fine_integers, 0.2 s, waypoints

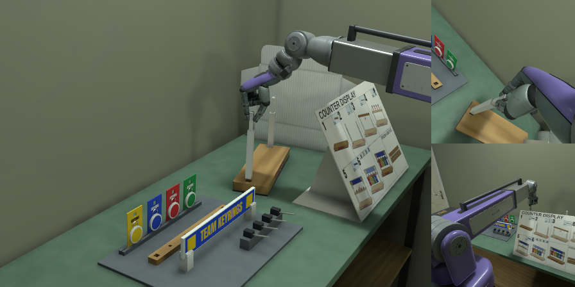R 764 -25 215, 0 0 -100, 98 22 0, 0, tips 15 40 121, 16 61 122, 7 33 76, -8 29 69, -17 31 61. Base. Camera 79 1247 697, 50 -79 -36, -84 -54 2
76362,-2510,21476,19616,24534,54,0,1509,4030,12136,1584,6142,12209,675,3348,7623,-790,2919,6858,-1673,3101,6080,0,0,0

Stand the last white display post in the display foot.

76397,-2751,21076,19627,24530,50,0,1547,4679,11910,1615,5663,12116,684,3291,7617,-812,2926,6638,-1645,3129,6251,5,3,5
